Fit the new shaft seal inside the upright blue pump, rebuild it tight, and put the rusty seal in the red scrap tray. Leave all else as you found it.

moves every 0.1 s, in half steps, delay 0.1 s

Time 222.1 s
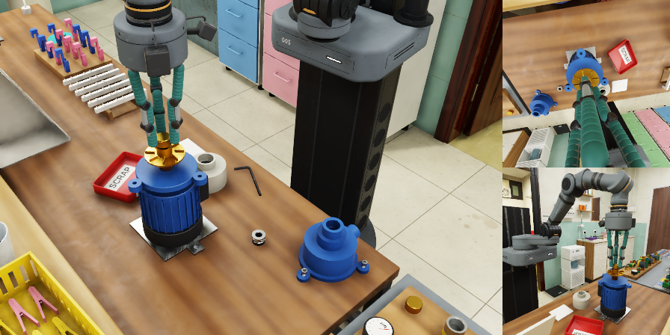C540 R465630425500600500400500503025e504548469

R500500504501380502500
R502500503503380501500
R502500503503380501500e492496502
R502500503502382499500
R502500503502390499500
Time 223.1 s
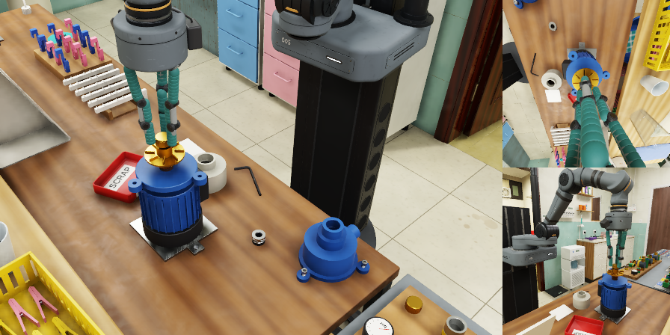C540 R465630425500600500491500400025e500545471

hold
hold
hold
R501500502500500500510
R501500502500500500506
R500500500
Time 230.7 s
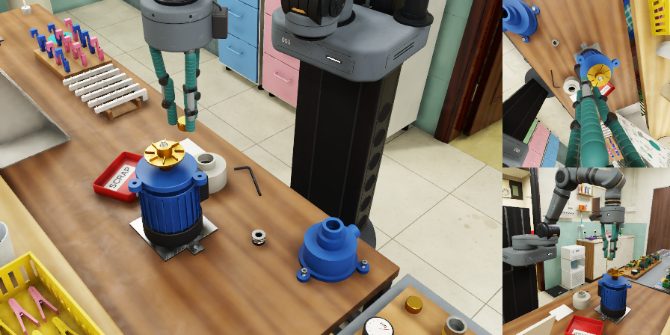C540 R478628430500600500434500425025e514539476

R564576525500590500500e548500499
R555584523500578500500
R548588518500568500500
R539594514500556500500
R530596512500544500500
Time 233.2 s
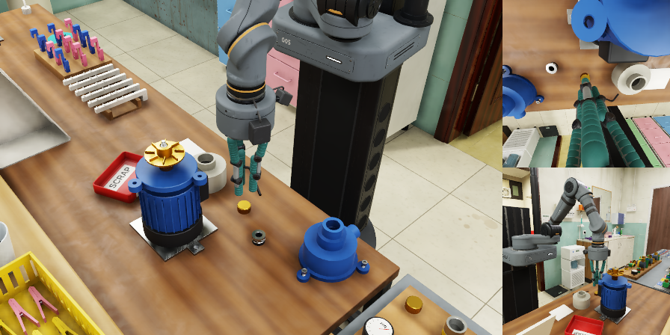C540 R498664438499600500401499511019e521546469

R488410495
R480400491
R469402486e504482526
R452410482e487494513
R438418478e469500502
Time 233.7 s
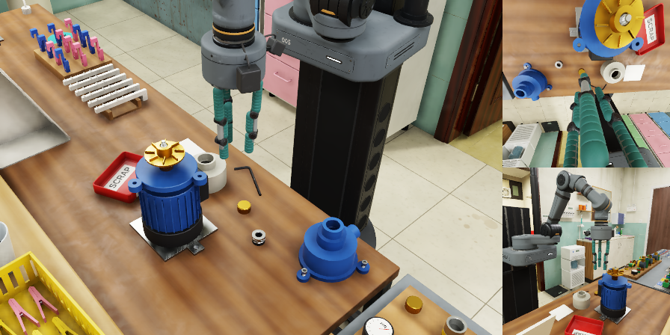C540 R491638435499600500401499511038e523539477

R429422475e456506493
R422436470e443516483
R412462466e427528471
R416498468e430536467
R437534477
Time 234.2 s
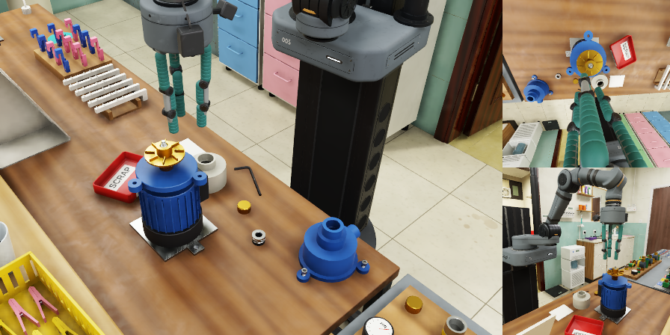C540 R469625427500600501401500512038e507545471

R467550487
R487544494
R497530499
R500514500
R500504500498500501500
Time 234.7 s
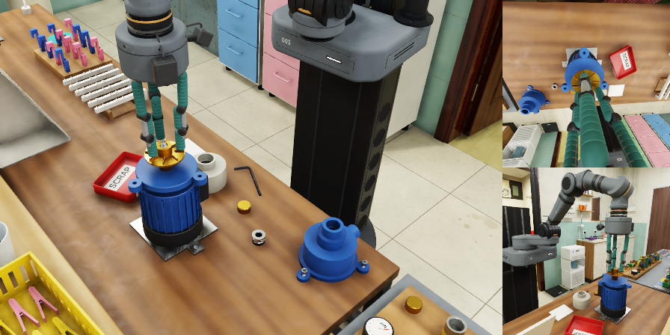C540 R465635426500600501401500511038e503548468

hold
R500500500500500500480
hold
hold
hold
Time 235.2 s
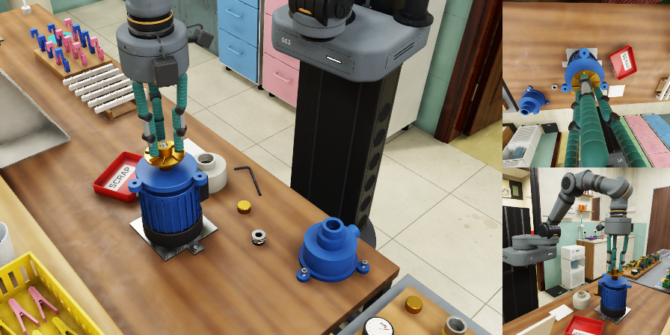C540 R465635425500600501401500511027e503548469

R501500502
R499500503500500500500
hold
hold
hold
hold
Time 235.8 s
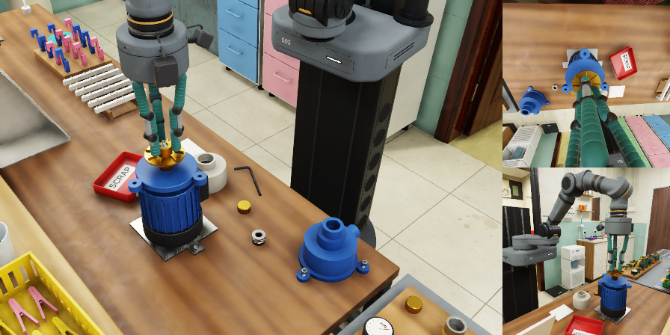C540 R465635425500600500401500511024e503548469

R499472503
R501446502
R505436497
R515444486
R536478462
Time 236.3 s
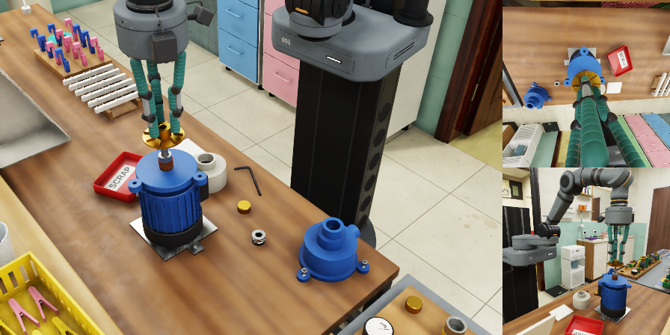C540 R466623424500600500401500512024e504546470

R554516442
R561544438
R557558443
R549570450
R542576454
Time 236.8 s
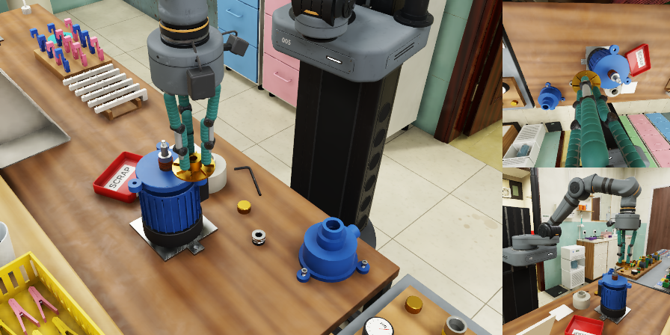C540 R481635409500600501401500511024e510553459

R538582459
R534586463e521540464
R532590467
R529588471
R526590473
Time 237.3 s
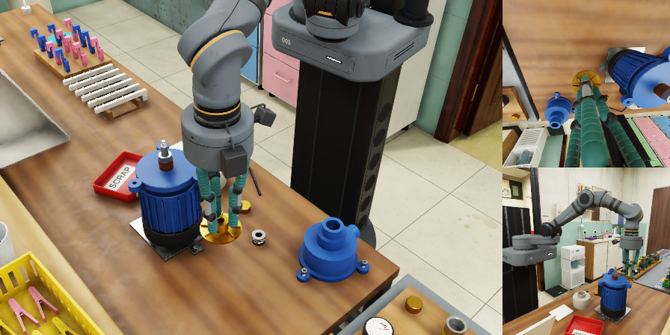C540 R491659399500600501401500511024e515564448

R522586475
R513574483497500499500
R506558494
R500540500
R498526501
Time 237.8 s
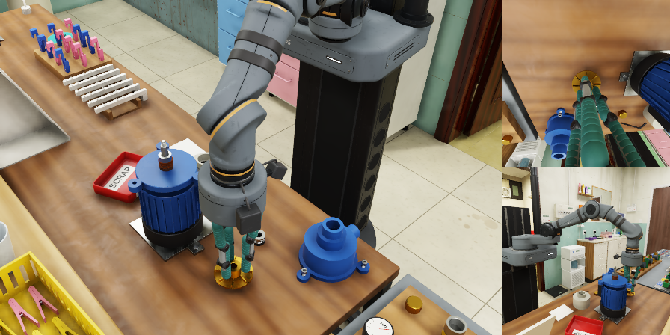C540 R494677396500600501401500511024e515575443

R498514501
hold
hold
R500500500500500500514
hold
hold
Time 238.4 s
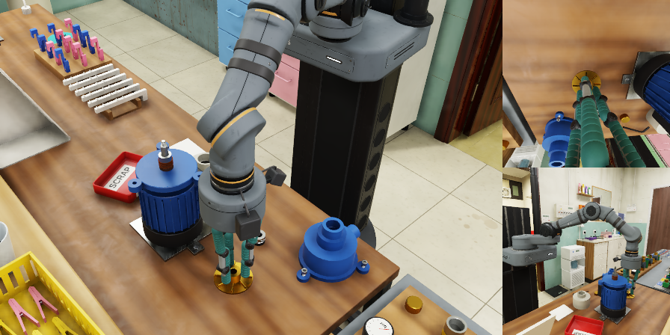C540 R494679396500600500401500511026e515576442

hold
hold
hold
R498486501500500500480
R498458501
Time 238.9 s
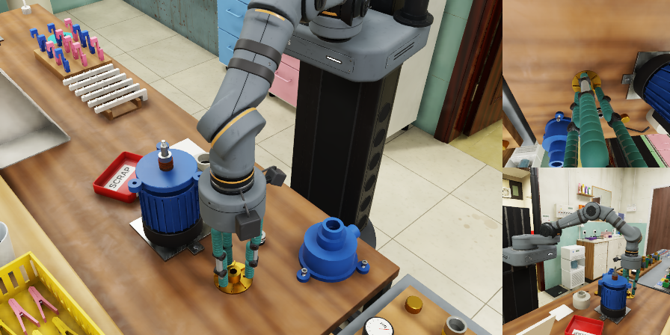C540 R494679396500600500401500511038e515575443

R496436505500500500497
R490426511
R482422520
R472416528
R467412534
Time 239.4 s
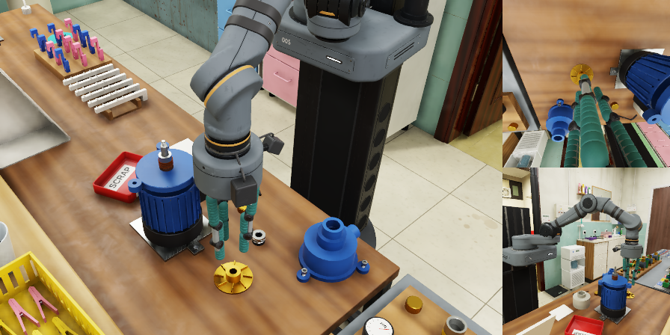C540 R491660399500600500401500511034e514562450

R466412537
R461412540
R457416544e485468537
R452424549
R448434554
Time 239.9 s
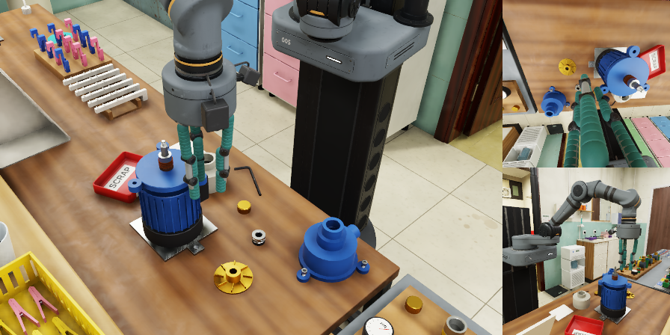C540 R480636410500600499401500511034e510551461

R438452560
R433478568
R445512556
R470546532
R490556511
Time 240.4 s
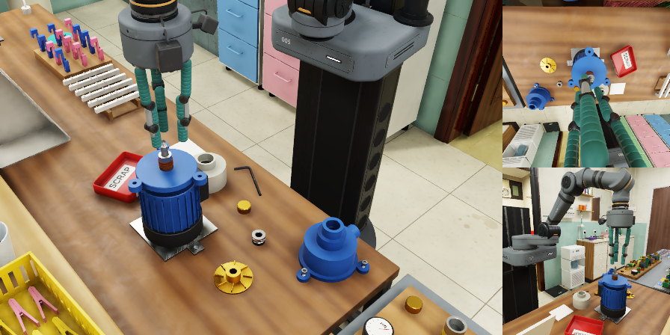C540 R465630425500600500401500512034e503548469

R498546501
R500528500
hold
hold
hold
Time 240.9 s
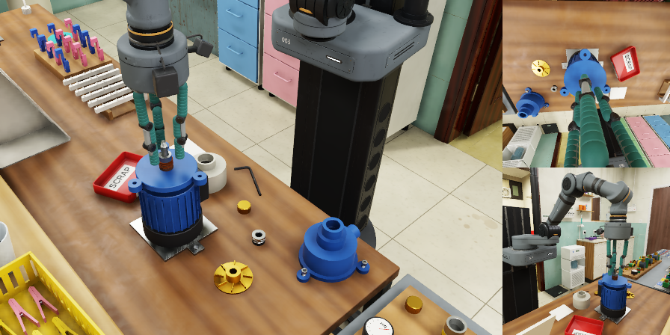C540 R465639426500600500401500511034e502549468

R500500500500500500481
hold
hold
hold
hold
hold
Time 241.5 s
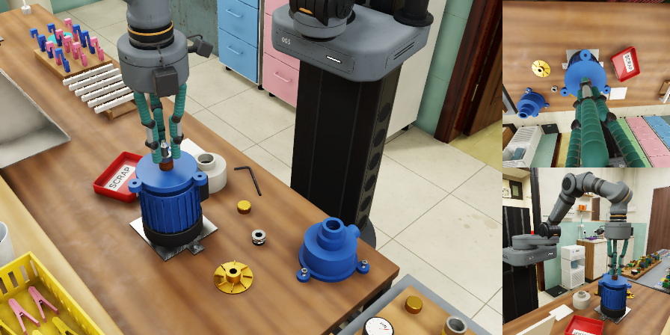C540 R465639425500600500401500511021e502549468

hold
hold
hold
hold
R501470502
R501442502
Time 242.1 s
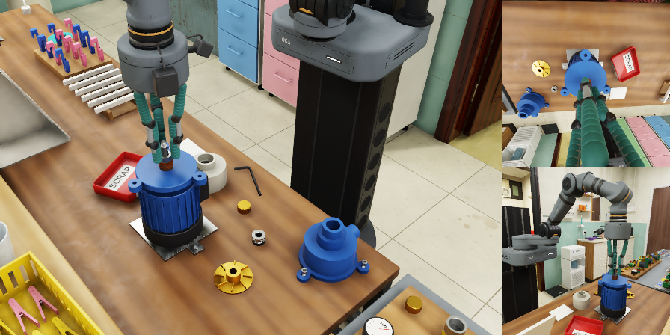C540 R465637425500600501401500512020e503548468

R504428502
R514436503
R542474508
R572518511
R583550511
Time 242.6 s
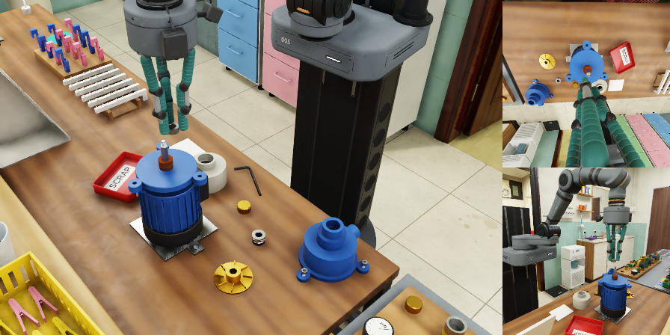C540 R474627427500600500401500512020e510543472

R582566512
R575574513e555500498
R573576513
R575576513
R573576513
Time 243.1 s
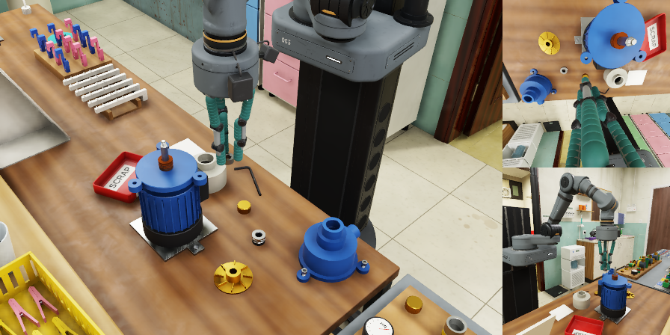C540 R495647431500600500401500511020e524543472

R573576513
R574578512
R572578511
R564576511
R542570508
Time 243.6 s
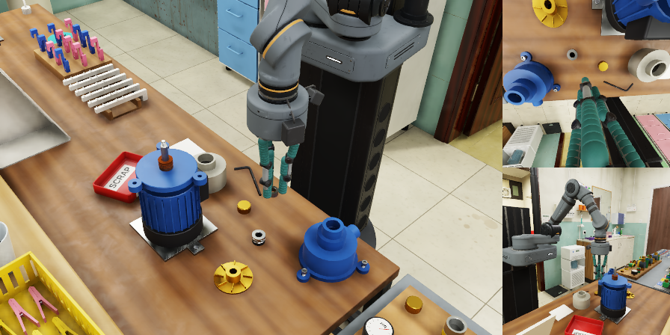C540 R515669434500600501401500511020e531548465

R521564504
R505548501
R500530500
R500514500
hold
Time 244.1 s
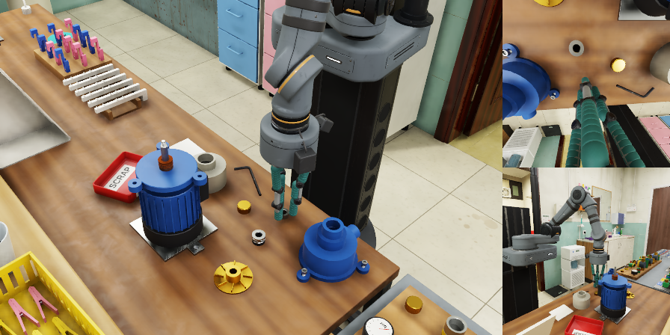C540 R517681434500600500401500511020e530555459

hold
R500502500500500500514
hold
hold
hold
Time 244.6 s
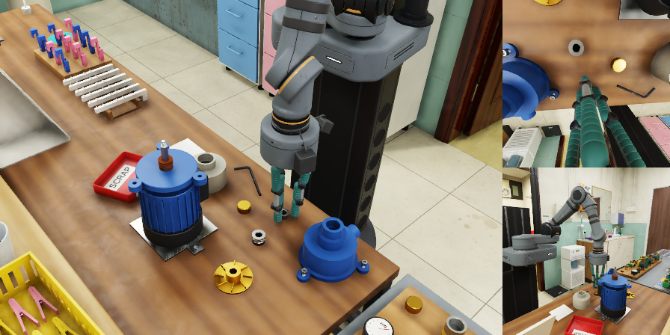C540 R517681434500600500401500511034e530555459

hold
hold
R499484498500500500481
R497458499
R488438500500500500504
R473430497
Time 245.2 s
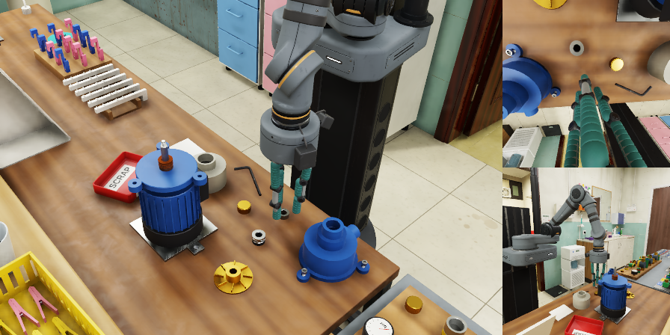C540 R517675434500600500401500511027e531550463

R455426492
R443424490
R437422488
R433422489
R433424489
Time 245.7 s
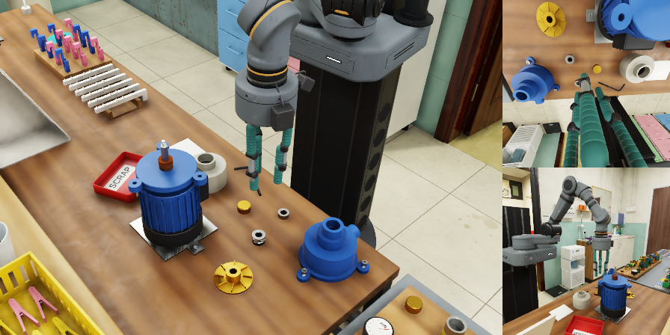C540 R503654432500600500401500511038e526542471

R431426490
R430426488
R429428486
R423434488
R416446487
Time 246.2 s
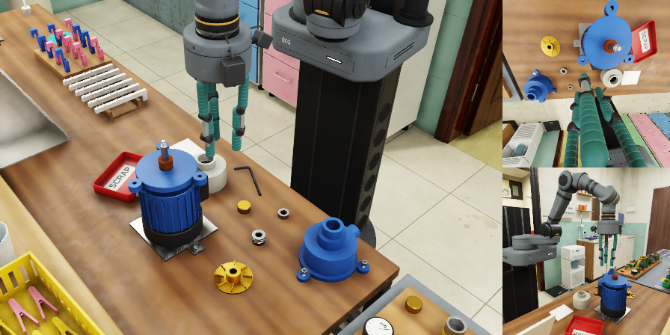C540 R484633428500600500401500511038e516541474

R415474486
R420514487
R441546491e457534474
R473564493
R495560496
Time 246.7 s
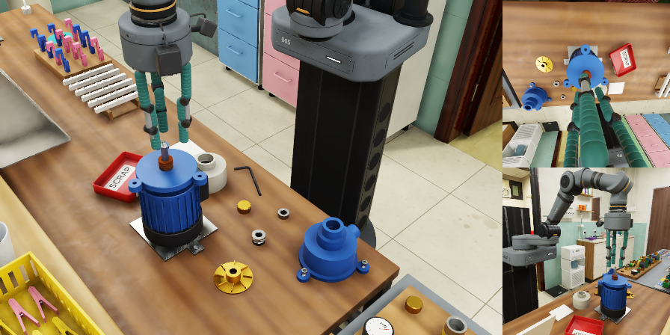C540 R465634425501600501401501512038e503549468

R500546500
R498530501
hold
hold
hold
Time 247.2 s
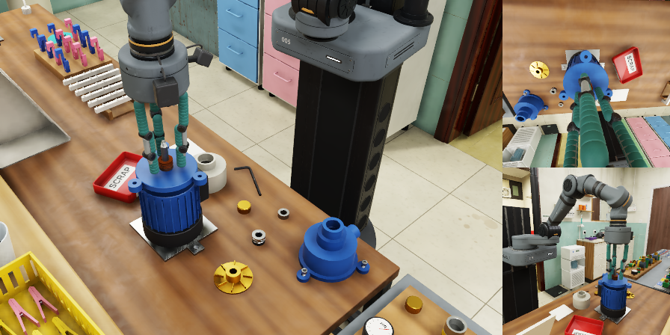C540 R465643425500600500401500511038e502550467

R500500500501500502480
hold
R500500500500498500500
hold
hold
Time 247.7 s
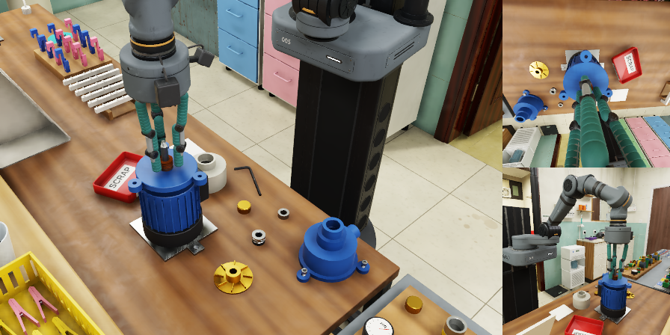C540 R465643425500600500401500511024e502550467

hold
hold
hold
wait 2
R500472500
R500444500
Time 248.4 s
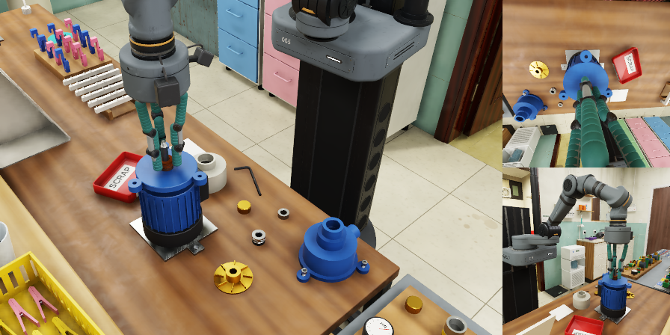C540 R465641425500600500401500511023e503550467

R501432502
R498434504
R487448517502496499500
R473470532502492499500
R458508551502490499500
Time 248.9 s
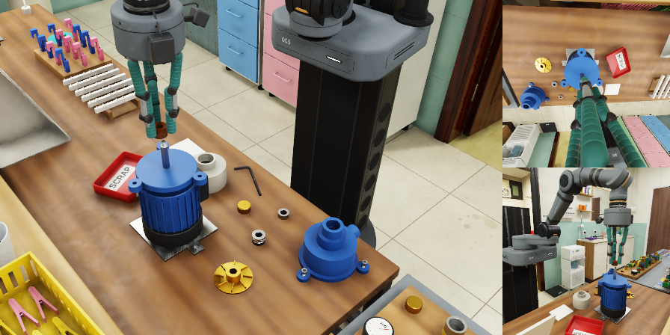C540 R462625429499600500400499508023e502545472

R448544561500486500500
R447566559500486500500
R454572555500488500500
R458578551500488500500
R462582546501490502500
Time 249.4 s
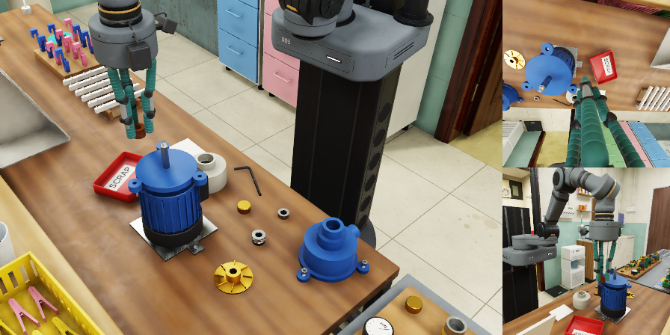C540 R449643444501600500400501495023e492547477

R463586543501490502500
R465586539499490503500e462534502
R469582537498492501500e463538504
R474576534498492501500
R478556525501494502500
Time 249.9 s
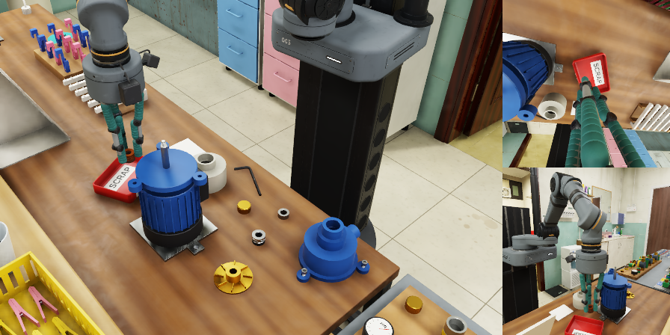C540 R440666455501600500401501486023e481557478

R484534516501496502500
R493518509
R497512507
hold
hold
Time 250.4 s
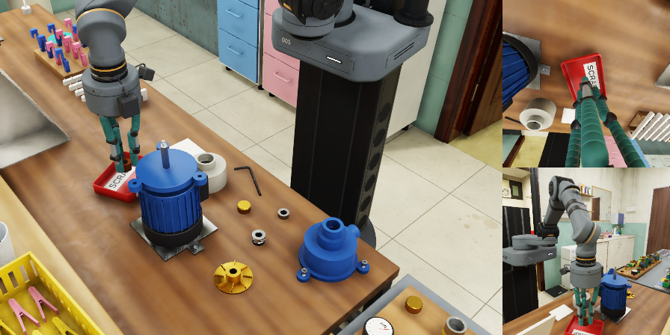C540 R437672458500600500401500485023e477560479

hold
R500518500
R500534500
R497536499
R499526498500500500510
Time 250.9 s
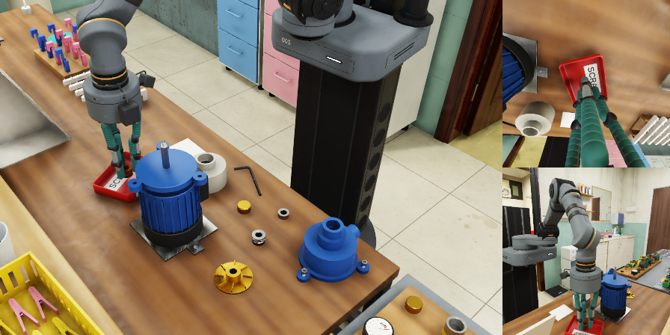C540 R437677458500600500401500485023e475563478

R500514500
hold
hold
hold
hold
R500472500
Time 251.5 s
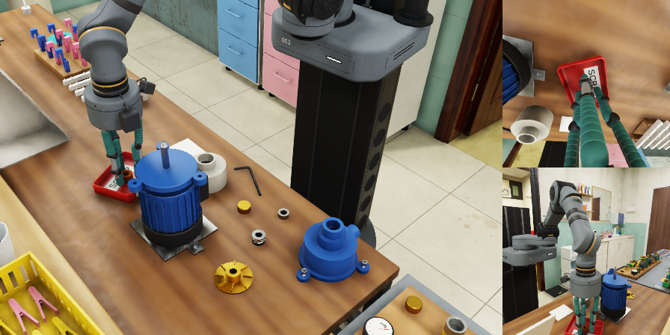C540 R437679458500600500401500485033e475564477

R502444499500500500505
R508430498
R515428494
R528422484500502500500
R540418477500504500500
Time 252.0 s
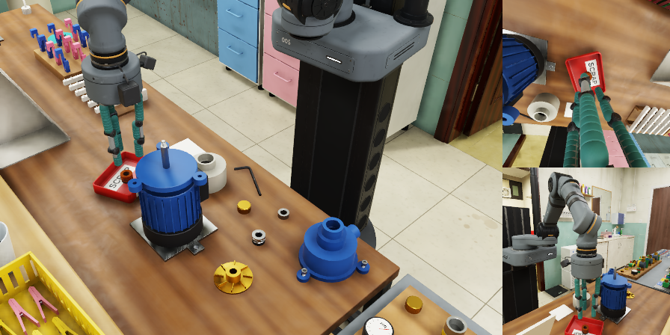C540 R440661456499600500401499485038e483553480

R549414473502506499500
R553414471501506497500
R558424465501506497500
R567436460501508497500
R576450455500510500500
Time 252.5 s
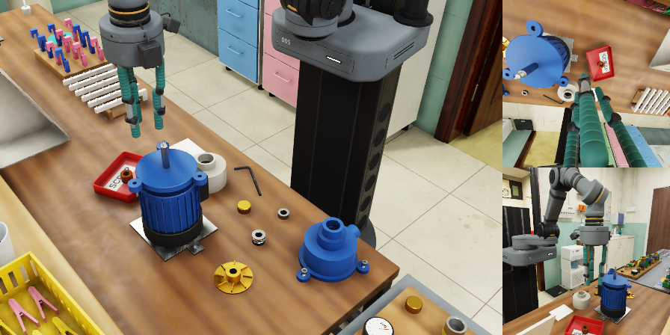C540 R456639447500600500400500491038e499543481

R583462451500508500500
R587478451501508497500
R588494448501510497500
R586512449500510500500e554504473
R586526449500510500500e552510469
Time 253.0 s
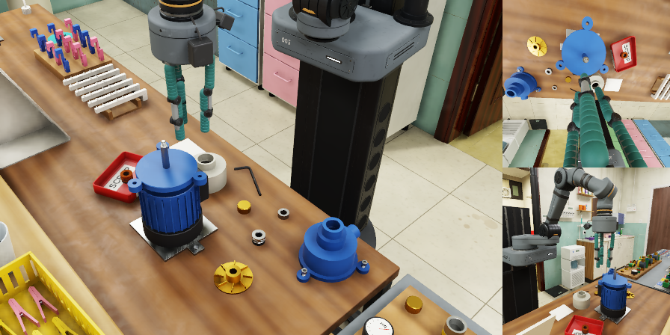C540 R479635434499600500400499500038e516540476

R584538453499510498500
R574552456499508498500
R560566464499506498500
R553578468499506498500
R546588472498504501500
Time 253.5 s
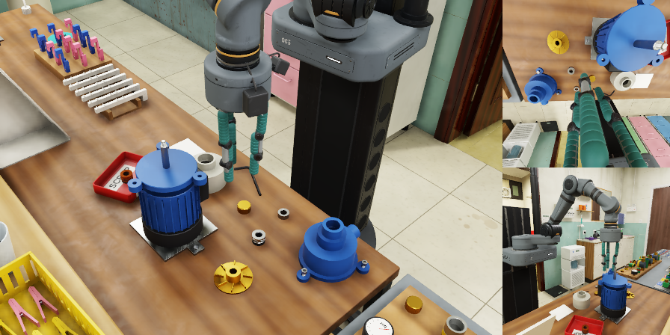C540 R498650423500600501400500508038e524546466

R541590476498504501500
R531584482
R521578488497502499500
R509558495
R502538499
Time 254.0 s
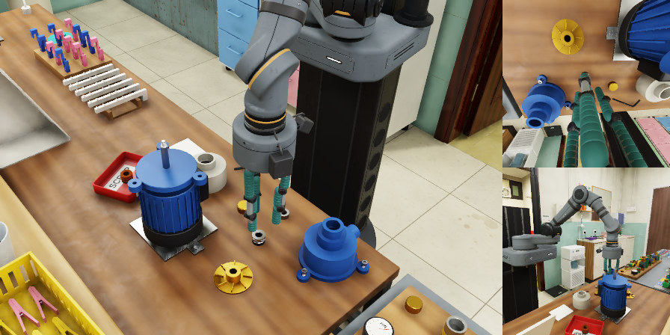C540 R506672418500600500401500511038e525556455

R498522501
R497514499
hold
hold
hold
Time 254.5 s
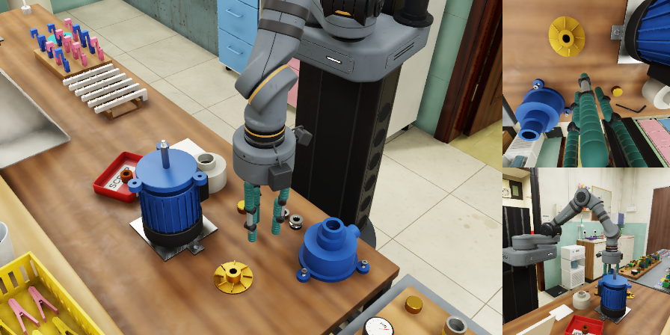C540 R506676418500600500401500511038e524558454

hold
R518494510500530500500
R538490521500562500500
R550490529500578500500
R552494529502582499500e547492521
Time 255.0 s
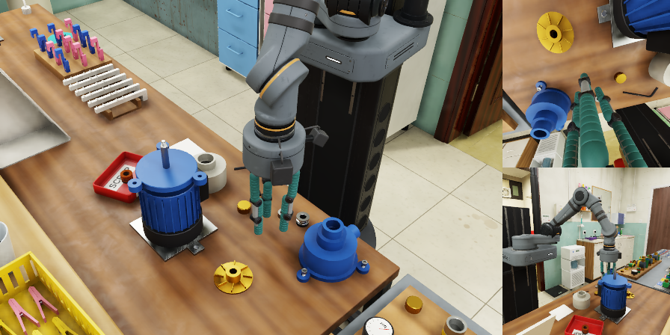C540 R513674422500600499412500547038e530555457

R546502526502576499500
R538506521500562500500
R525506515500544500500
R515504510500530500500
R510502506502518499500
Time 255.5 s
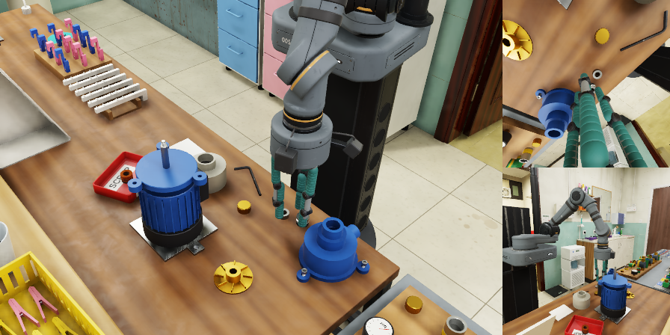C540 R522675427500600500448500585038e537555460

R507502503502510499500
hold
R501500502
hold
hold
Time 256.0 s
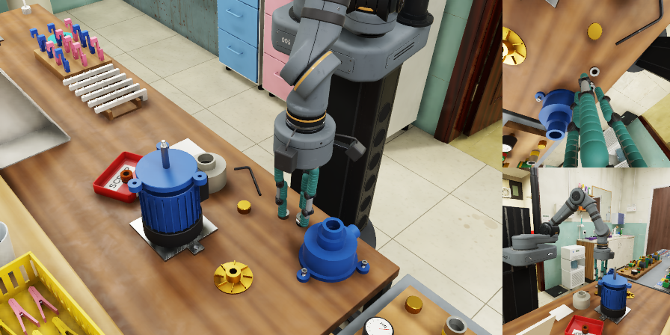C540 R523675428500600500452500588038e538555460

R504496502500470500500
R507492503500440500500
R509494504499426503500
R510496506499422503500
R510500506500426500500
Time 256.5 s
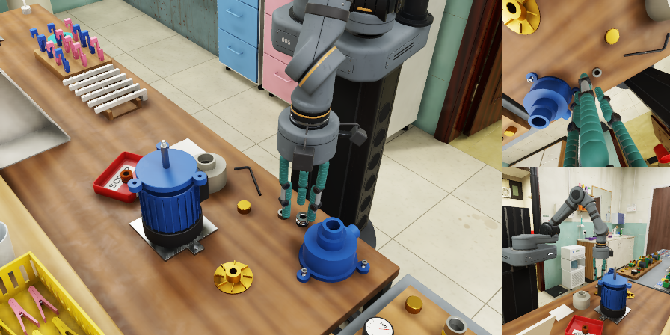C540 R525674429499600500414499551038e539552461

R508504505502436499500
R505504504502454499500
R503502501500470500500
R501502502500482500500
R501502502500490500500
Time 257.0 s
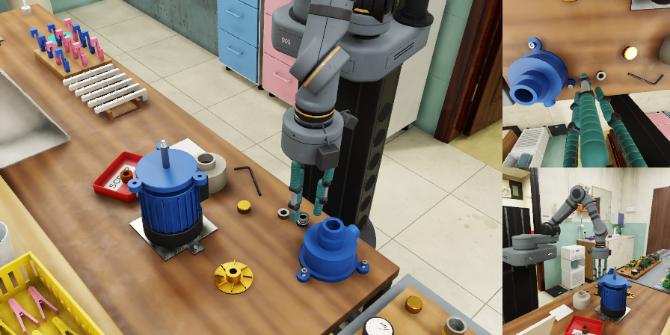C540 R526675430500600500401500514038e538552460

R501500502500494500500
hold
R500500500
hold
R499502498
R499512498
